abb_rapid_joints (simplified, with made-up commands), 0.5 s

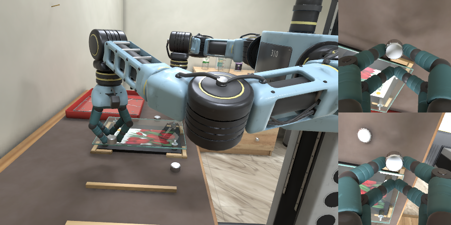R joints 84 53 -80 129 90 -96 -115, 361 -150 846, 0 0 -100, -98 -20 0, 18, tips 18 -17 131, 19 17 131, -19 6 127, -19 -6 127. L joints 78 25 -69 80 -104 103 72, 536 112 846, 0 0 -100, 94 35 0, 18, tips 19 16 131, 19 -17 131, -19 -6 127, -19 6 127. Torso joints 559. Base. Camera 410 653 1118, -3 -94 -35, -100 1 7
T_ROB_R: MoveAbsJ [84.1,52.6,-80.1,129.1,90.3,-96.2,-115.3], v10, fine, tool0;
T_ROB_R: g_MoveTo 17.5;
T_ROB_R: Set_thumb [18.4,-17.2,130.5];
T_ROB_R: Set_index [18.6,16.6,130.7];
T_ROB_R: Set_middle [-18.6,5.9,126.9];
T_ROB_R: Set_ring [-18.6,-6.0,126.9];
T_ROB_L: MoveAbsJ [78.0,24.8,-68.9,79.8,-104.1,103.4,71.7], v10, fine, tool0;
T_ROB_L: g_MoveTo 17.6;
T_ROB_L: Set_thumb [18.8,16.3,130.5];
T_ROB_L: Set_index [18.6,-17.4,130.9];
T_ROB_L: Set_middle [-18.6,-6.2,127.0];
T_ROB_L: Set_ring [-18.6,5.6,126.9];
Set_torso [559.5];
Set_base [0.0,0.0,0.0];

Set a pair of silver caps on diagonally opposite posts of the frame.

T_ROB_R: MoveAbsJ [87.2,44.5,-81.6,127.5,92.2,-96.4,-139.3], v80, fine, tool0;
T_ROB_R: g_MoveTo 2.9;
T_ROB_R: Set_thumb [18.4,-4.7,126.3];
T_ROB_R: Set_index [18.6,-2.0,122.9];
T_ROB_R: Set_middle [-18.6,-0.7,122.9];
T_ROB_R: Set_ring [-18.6,1.1,122.9];
T_ROB_L: MoveAbsJ [79.6,15.3,-66.7,67.2,-107.8,104.3,121.0], v150, fine, tool0;
T_ROB_L: g_MoveTo 2.8;
T_ROB_L: Set_thumb [18.8,3.8,126.2];
T_ROB_L: Set_index [18.6,3.2,122.7];
T_ROB_L: Set_middle [-18.6,1.6,122.9];
T_ROB_L: Set_ring [-18.6,-2.2,123.0];
Set_torso [555.2];
Set_base [0.0,-0.1,0.0];
